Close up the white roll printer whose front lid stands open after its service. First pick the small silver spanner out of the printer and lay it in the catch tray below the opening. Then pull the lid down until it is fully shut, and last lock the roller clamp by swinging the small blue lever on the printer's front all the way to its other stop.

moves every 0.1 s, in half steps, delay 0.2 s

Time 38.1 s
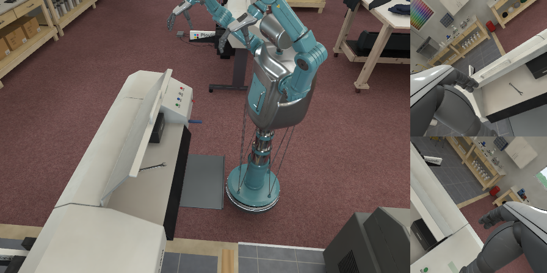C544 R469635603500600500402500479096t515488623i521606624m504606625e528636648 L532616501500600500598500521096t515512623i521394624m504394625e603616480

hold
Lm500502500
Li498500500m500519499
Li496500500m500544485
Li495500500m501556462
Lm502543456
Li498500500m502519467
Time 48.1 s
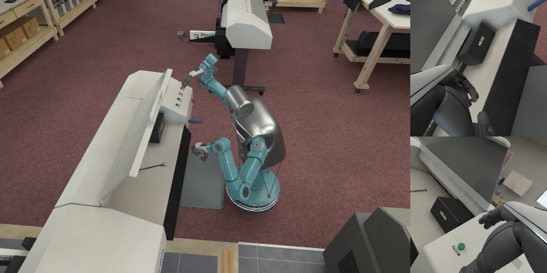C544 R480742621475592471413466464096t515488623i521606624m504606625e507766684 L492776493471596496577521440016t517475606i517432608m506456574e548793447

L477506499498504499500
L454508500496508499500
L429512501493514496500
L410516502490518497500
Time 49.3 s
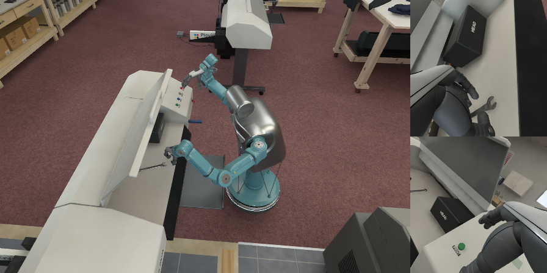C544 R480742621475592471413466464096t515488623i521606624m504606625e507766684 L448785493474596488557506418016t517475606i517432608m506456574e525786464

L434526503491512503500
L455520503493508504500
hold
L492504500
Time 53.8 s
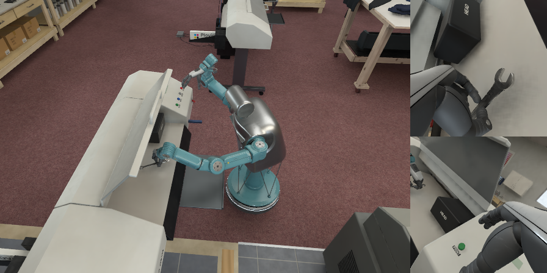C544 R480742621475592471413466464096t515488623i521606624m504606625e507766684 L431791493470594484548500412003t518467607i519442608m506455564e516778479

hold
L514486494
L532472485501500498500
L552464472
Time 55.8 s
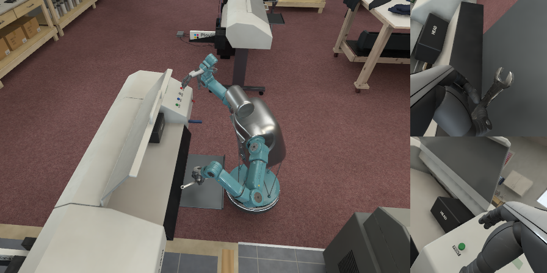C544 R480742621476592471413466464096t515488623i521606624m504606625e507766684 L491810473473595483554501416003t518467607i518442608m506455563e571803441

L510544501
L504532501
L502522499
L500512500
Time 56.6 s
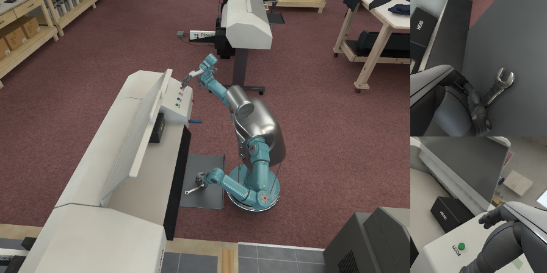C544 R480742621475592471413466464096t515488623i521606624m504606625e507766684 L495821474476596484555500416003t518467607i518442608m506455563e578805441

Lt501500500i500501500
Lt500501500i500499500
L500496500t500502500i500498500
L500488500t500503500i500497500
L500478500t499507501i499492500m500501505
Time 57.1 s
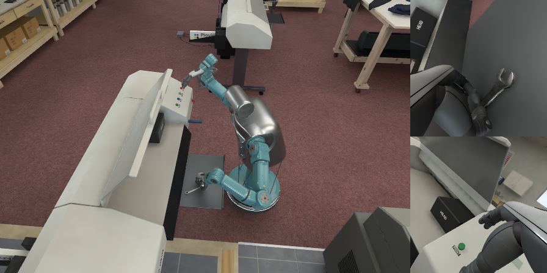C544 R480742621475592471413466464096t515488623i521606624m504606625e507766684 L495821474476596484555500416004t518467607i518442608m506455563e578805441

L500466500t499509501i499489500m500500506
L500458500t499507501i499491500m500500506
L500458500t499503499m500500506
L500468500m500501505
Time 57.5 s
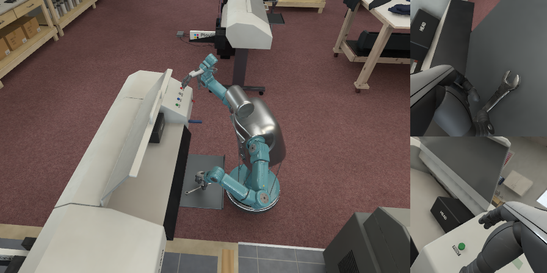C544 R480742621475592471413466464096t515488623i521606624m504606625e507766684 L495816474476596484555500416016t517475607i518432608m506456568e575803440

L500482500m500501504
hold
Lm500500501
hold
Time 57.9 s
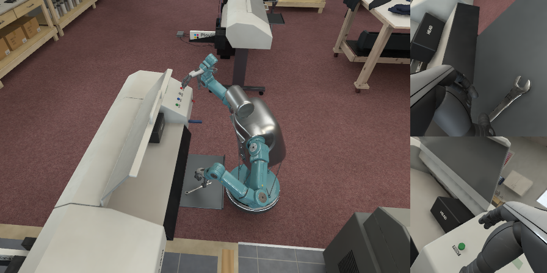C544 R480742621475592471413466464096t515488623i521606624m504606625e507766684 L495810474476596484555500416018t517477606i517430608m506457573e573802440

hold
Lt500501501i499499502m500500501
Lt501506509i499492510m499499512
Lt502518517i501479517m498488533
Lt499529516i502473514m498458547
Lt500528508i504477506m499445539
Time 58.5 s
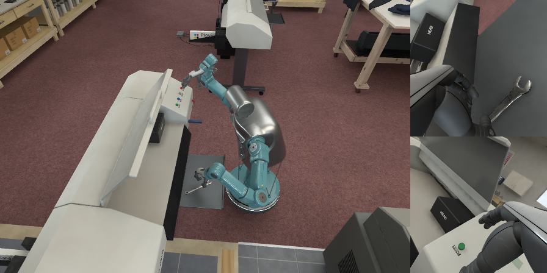C544 R480742621475592471413466464096t515488623i521606624m504606625e507766684 L495810474476596484555500416030t518483615i516420619m506456588e573802440

Lt498519500i504489500m500454518
Lt498509498i503493499m500472503
Lm500487499
hold
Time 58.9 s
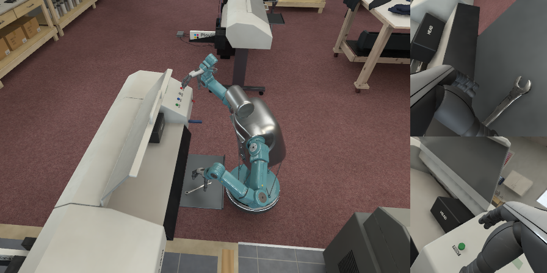C544 R480742621475592471413466464096t515488623i521606624m504606625e507766684 L495810474476596484555500416096t516511623i521397625m504401626e573802440

L500498500m500497500
R502494501 L500492500e504490499
R502484501e503486497 L500484500e506482502
R504474501e505478497 L502474501499500502500e505476504
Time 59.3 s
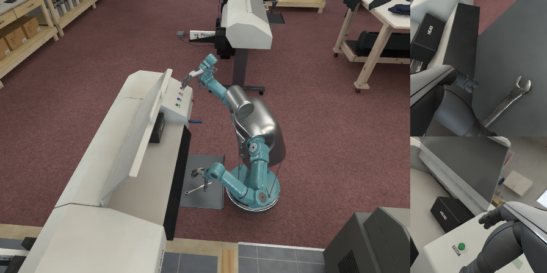C544 R480741621475593471413466464096t515488623i521606624m504606625e507765684 L495810474476596484555500416096t515512623i521394624m504394625e573801440

R504468501e509470499 L502468501e503472505
R502460501e511462499 L500460500e502466507
R502452501499500502500e513454498 L500450500e501458509
R504444501e513450498 L502444501e500454508
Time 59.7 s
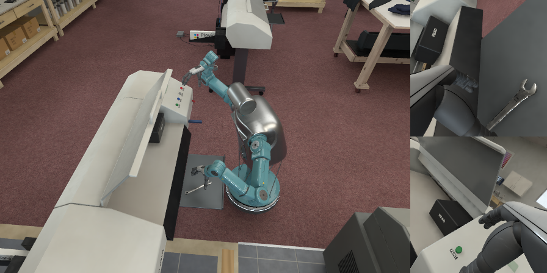C544 R481734621476593471413466464096t515488623i521606624m504606625e509759683 L495803474475595484555500416096t515512623i521394624m504394625e574795441

R502446501e512450495 L502446501500500500500e500456508
R498450499e512450495 L500450500e500458508
R500454500e513454498 L500454500e501458509
R502456501e515456500 L500456500e503458509
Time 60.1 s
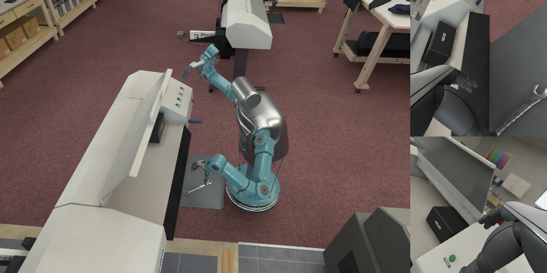C544 R481723621475592471414465464096t515488623i521606624m504606625e511749682 L495791474475595484555500416096t515512623i521394624m504394625e573785443

R500456500e516456503 L500458500e503456509
R500456500e516454501 L500458500e504456507
R500458500e515458500 L500458500e504458507
R500456500e513456500 L500456500e501458509
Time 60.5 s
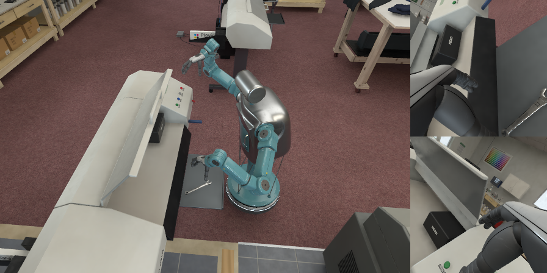C544 R481714621475592471414465464096t515488623i521606624m504606625e514739683 L495782474475595484555500416096t515512623i521394624m504394625e574776445

R498458499e513456500 L500458500e503458509
R500456500e513456500 L500456500e503456509
R500454500e513454500 L500454500e503454509
R498454499e515452500 L498452499e501452509
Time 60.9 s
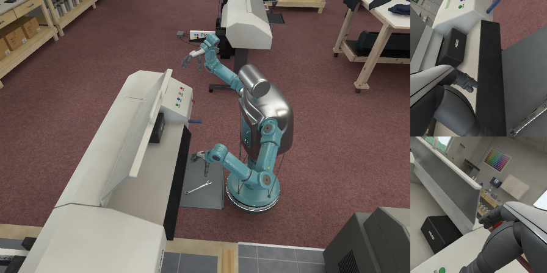C544 R481704621475592471414465464096t515488623i521606624m504606625e517730682 L495773474475595484555500416096t515512623i521394624m504394625e574767447

R498454499e513452500 L498454499e502452507
R500458500e511456499 L500458500e502456507
R500462500e511460499 L500462500e504460507
R498460499e511458499 L500460500e503460509
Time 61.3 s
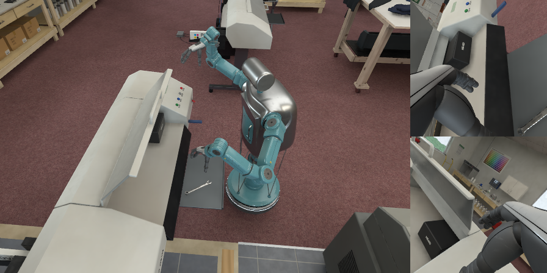C544 R481695621475592471413465464096t515488623i521606624m504606625e520721682 L495763473475595484555500417096t515512623i521394624m504394625e574757449

R498458499e512454502 L500458500e503456509
R500456500e513452500 L500454500e504452507
R500454500e511452499 L500456500e502454507
R498456499e509454497 L498456499e500456508
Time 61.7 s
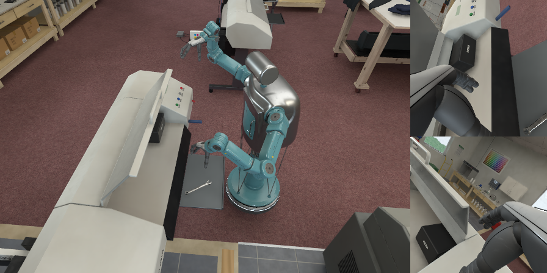C544 R481686621475592471413465464096t515488623i521606624m504606625e522712682 L495755473475595484555500416096t515512623i521394624m504394625e575748451

R498460499e509456499 L498460499e501458509
R498458499e511454499 L500458500e502454507
R498458499500502500500e509454499 L499458502e502456507
R498460499e508456500 L498460499e500458508
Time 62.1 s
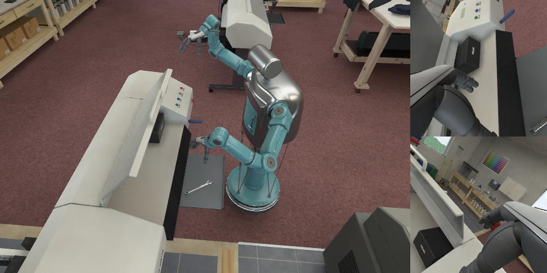C544 R481677621475592471413465464096t515488623i521606624m504606625e524702682 L495746473475595484555500416096t515512623i521394624m504394625e575739452

R498468499501500498500e510462503 L498466499e502460507
R498476501e509468505 L500474500e505466506
R498484501e507480504 L500484500501500498500e503480505
R498492499
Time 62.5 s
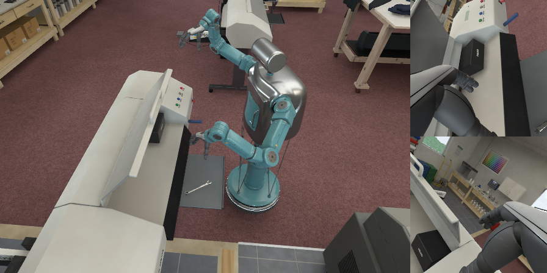C544 R480670621476593471413466464096t515488623i521606624m504606625e526694683 L495739473475595484555500416096t515512623i521394624m504394625e576731454

hold
hold
hold
hold
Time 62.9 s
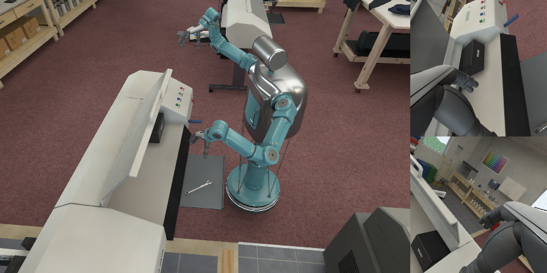C544 R480670621476593471413466464096t515488623i521606624m504606625e526693683 L494738473476596484555500416096t515512623i521394624m504394625e575730454

hold
hold
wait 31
L490480505499494502500t500489502i500510502m500506500
L479458513499486504500t500483502i500515502m500511500
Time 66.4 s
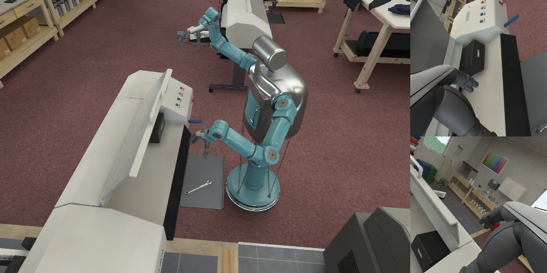C544 R480669621475593471413466464096t515488623i521606624m504606625e526693683 L495738473476596484555500417096t515512623i521394624m504394625e576730454

L469434520499480504500t500484501i500514501m500512500
L463418526498476506500t500489500i500510500m500512500
L458408527498472506500t500490500i500509500m500512500
L458406529498470508500t500487500i500510500m500512500
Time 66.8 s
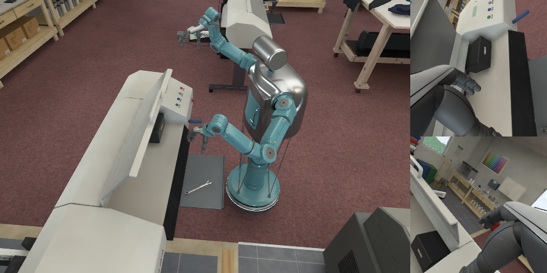C544 R480669621475593471413466464096t515488623i521606624m504606625e526693683 L490728476476595481564501423074t515496625i521409626m504405625e568724457

L460404529498470508500t500487500i500510500m500512500
L461404532498470508500t500490500i500510500m500512500
L463402533498470508500t500502500i500501500m500501500
L464402535500470508500t501494499i500506499m500503499
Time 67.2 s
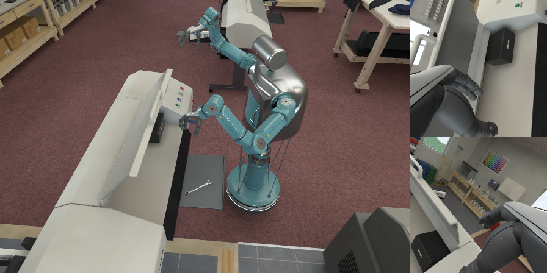C544 R480669621475593471413466464096t515488623i521606624m504606625e526693683 L481708482476594474578503438048t515483625i521421626m504420626e556711464

L466402536499468510500t500500499m500503500
L468404536497468510500t500496500i500506500m500505500
L469404539497468510500t500498500m500505500
L464410541498468512500t500494499i500503499m500501499
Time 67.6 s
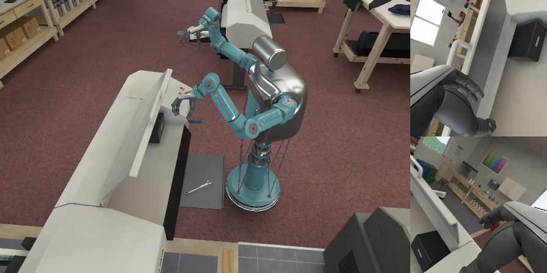C544 R480669621475593471413466464096t515488623i521606624m504606625e526693683 L475690488477592469589507455040t516480624i521426625m504424625e550699472

L445432544498470514500t501484497i500510498m500505499
L424458544497472516500t500499500i500501500m500501500
L414484543497476518500t500496500i500503500m500503500
L419502540498480520500t499508502i500494501m500499501
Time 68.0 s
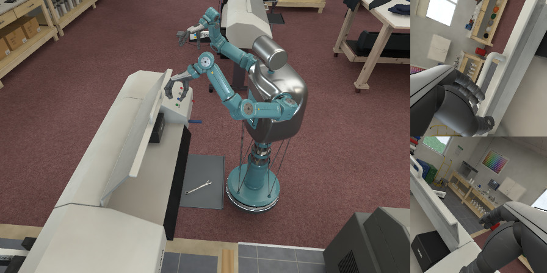C544 R480669621475593471413466464096t515488623i521606624m504606625e526693683 L464671497478590462597514478024t516470623i521434624m504429624e544680493

L437524529497486516500
L457540518499492510500
L470552508
L479550502t500496500i500503500m500503500
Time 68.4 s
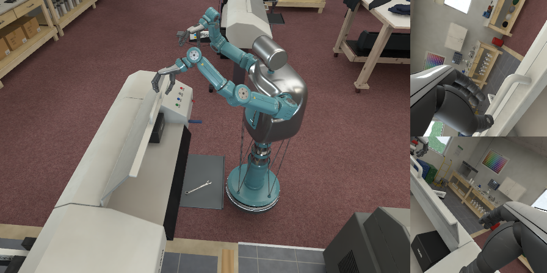C544 R480669621475593471413466464096t515488623i521606624m504606625e526693683 L450672504474587458597524491032t515476624i521430625m504429625e540679505

L485544500499500502500t500493500i500509500m500509500
L491532501i500508500m500505500
L496518501t500494500m500506500
Lt500498499m500501499
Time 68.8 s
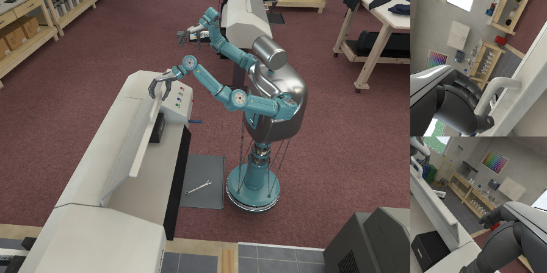C544 R480669621475593471413466464096t515488623i521606624m504606625e526693683 L446682505473586457596526492024t515472625i521434626m504434626e538686502

Lt501490497i500506498m500505498
Lt500499500i500501500m500501500
Lt501492498i500505498m500503499
R501504496498498501500t500504501i500497501m500496500 L504502499t501487495i499509497m500504498
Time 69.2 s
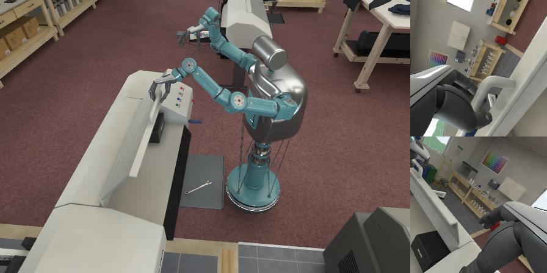C544 R480669621475593471413466464096t515488623i521606624m504606625e526693683 L445683505473586457596526492012t515465623i521440625m504438624e538687502

R503512484493492502500t500509501i500491501m500491500 L515512498t500503501i500498501m500499501
R503526470488486507500t500511501i500489501m500488500 L528522498t500500501i500499500m500500501
R503542455482480511500t500512500i500488500m500488500e504526507 L539530495501500502500t500497499i500503499m500502499e507540442
R506556445477476514500t500512500i500489500m500488500e516566528 L547536496t499505501i500500501m500501500
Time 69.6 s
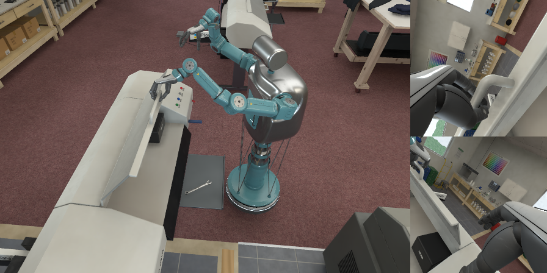C544 R480671619475591467415464462091t515494624i521599626m504600625e526696684 L447685505473586457596527492005t516460622i521441624m504439625e538690498

R510568440474474517500t500512500i500489500m500488500 L552542495501500504500
R510578440473476519500t500514500i500489500m500488500 L554548496501500504500
R512584439473478519500t500513500i500489500m500488500 L556560494500500506500
R519590439473480519500t500511500i500488500m500488500 L560570495502500507500i500502499
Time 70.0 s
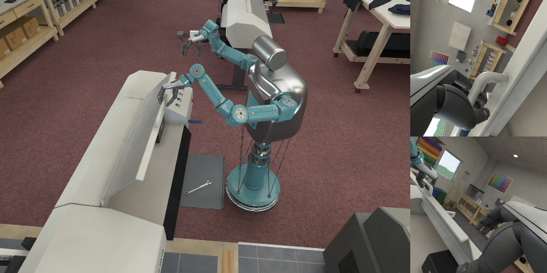C544 R481683607473582449427448456062t515508624i521585626m504585625e531711690 L457692504470585457595530492012t515465623i521437626m504439625e542701485

R526598443473480521500t500501500i500496500m500497500 L562578494501500509500i500503499
R530602451471482520500t500506499i500495499m500498499 L560586495501500511500
R535606461471482518500t500501500i500496500m500497500 L556592496501500511500i500503499
R540610472474484517500t500503500i500496500m500495500 L549596496501500509500e551566457
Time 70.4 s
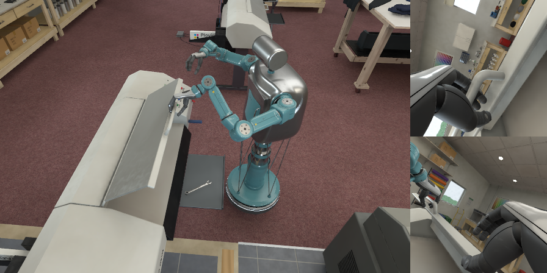C544 R485702594470566431442430458041t515519624i521574626m504575625e540725695 L469707503465584458593536492014t515467624i521438626m504439625e549717473

R541612488476488518500t500502500i500499500m500499500 L543598496501500509500i500503499e553562462
R540614498478492516500t501513497i500492498m500497499 L536600498501500511500e556562469
R539616510479500513500t500502500i500499500m500499500 L530602499501500511500i500502500e555562477
R535616517481508509500t500505499i500496499m500497499 L523604499501500511500e553558483
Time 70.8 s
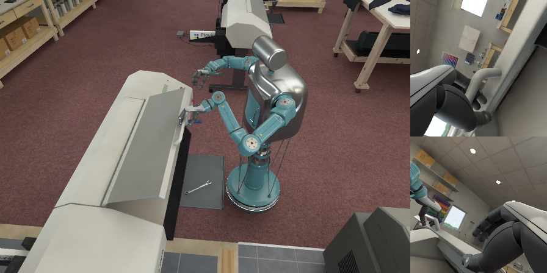C544 R492721589471550418454418466034t515522624i521571625m504571625e550737697 L477725502459581459591542493013t515467624i521439625m504439625e557727467

R529618521481514507500t499495502i500504501m500500501 L517608499501500511500e551556491
R523618522481518507500 L509608499501500511500e547552496
R518618524483520507500t500496501 L500608500501500509500
R513616525484524505500 L494606500500500508500
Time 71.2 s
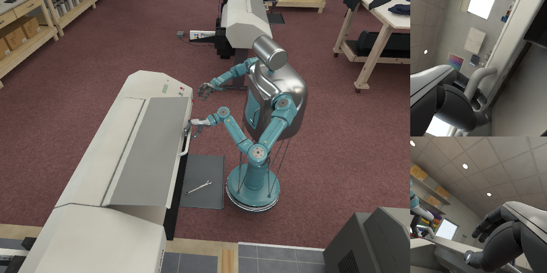C544 R500747592462533414461410483028t515526624i521568625m504570625e574757692 L482749502452578459586550493013t515467624i521440625m504439625e571742463

R509616526482526503500e557546451 L487606502500500508500
R511616524482526503500e546544445 L483602501500502508500
R511616524484526504500 L480590502500502506500i501500500
R511614524486526504500 L480576502501500504500
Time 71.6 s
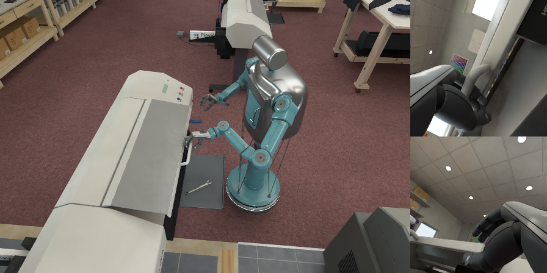C544 R502768597448522417463407499032t515523625i521570625m504570626e584765685 L481768502448575459584554494012t515467624i521440625m504439625e575750465

R509610524491524503500 L480560502
R506602521495522503500 L481548500501500502500i499500500e493514517
R497586516498520501500 L481542500i499500500
R484562512499516502500 L481536500499500502500
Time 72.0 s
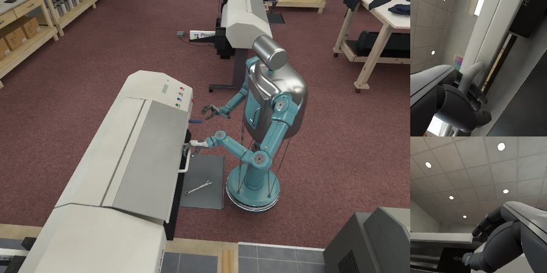C544 R504794603432511428468407516032t515523625i521570625m504570626e590776669 L476786503445574460582557494013t515467624i522440625m504439625e576757471

R466532508500510500500 L483532501
R454510507 L487526500
R453502504 L494514500
R463500503
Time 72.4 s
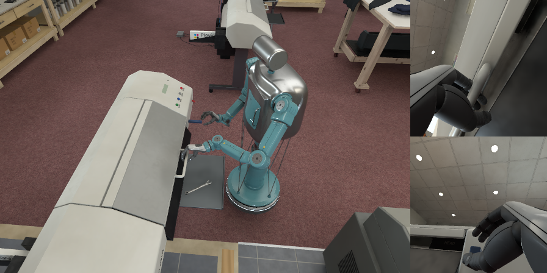C544 R499804606425509435471407520032t515523625i521570625m504570626e585779662 L473793503445573460581558494013t515467624i521440625m504440625e575759474

R480500502
hold
hold
R498482501500500494500e506492521 L504492499t501502500i500498500m500498500
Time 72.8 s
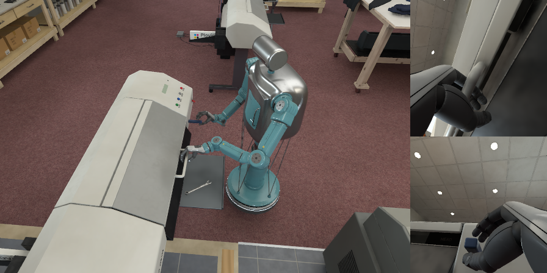C544 R493805606425510435470407520032t515523625i521570625m504570626e581779661 L472794503445573460581558494013t515467624i521440625m504440625e575759475

R496464501499500489500 L506486500t501507500i500492500m500492500
R496454501498498485500 L509484499t500509500i500490500m500490500
R491448501497498482500 L511484499
R485448502496496480500t502507499 L511482497
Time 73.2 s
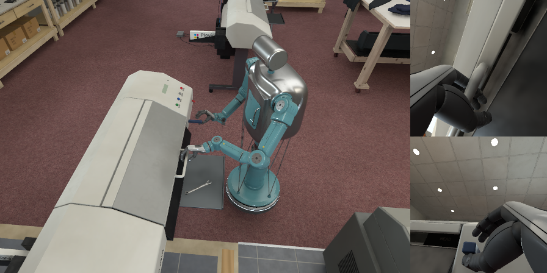C544 R492801607426514434465409520037t514518625i521570625m504570626e584777666 L473793503445573460581558494021t515471624i521436625m504435625e576759474

R482452503494494477500t502507499 L513480500
R478458504494492479500t501507499 L519468500
R476462503493492481500t501507499 L528456498
R479470502494494486500t501507499 L532450499e511478472
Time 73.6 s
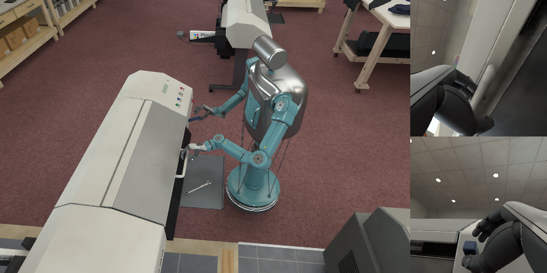C544 R489791607431523431451416521035t515521625i521570625m504570626e587774673 L476789503445573460581558494032t515476624i521430625m504429625e577757471

R485478502495496490500 L533448502t500504500i500497500m500497500
R487486502496496493500t501502500 L536444511500502500500t500509500i500491500m500491500
R487488502t500498501 L538446520t500514500i500486500m500486500
R489490501t500499500 L527464515t500517500i500483500m500483500
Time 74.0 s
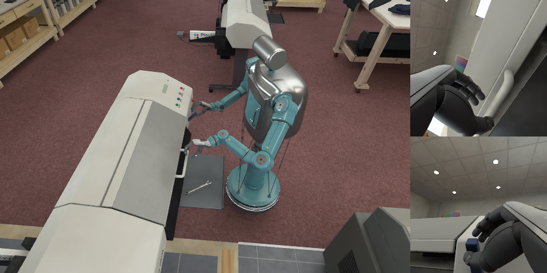C544 R485785607437527427442422522029t515526624i521570625m504570626e585772675 L482778503445573460581558494035t515478624i521428625m504428625e580753466

R494494500500500500500 L509486505499500502500t501519500i500482500m500483500
Rt500505499 Lt501519500i500482500m500482500
R496500499 L498502499t501517499i500485499m500483500
Rt500507499 Lt500511499i500490498
